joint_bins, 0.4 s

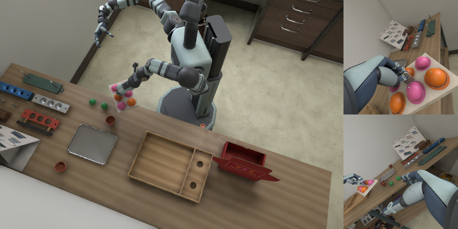R joints 115 79 62 93 14 -56 -11, 486 -270 191, -30 94 -17, 95 27 -18, 81, tips 13 -10 103, 18 89 104, 3 90 105, -11 90 102. L joints 162 22 44 129 46 2 20, 468 108 197, 17 -16 -97, -98 -16 -14, 0, tips 11 -34 103, 19 -43 105, 4 -44 105, -8 -37 47. Torso joints 611. Base. Camera 422 787 1354, -14 -38 -92, -95 30 2

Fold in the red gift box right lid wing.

126 127 128 126 126 127 129 255 128 128 128 128 128 128 128 128 128 128 128 128 126 127 128 126 128 128 127 0 128 128 128 128 128 128 128 128 128 128 128 128 128 46 145 175
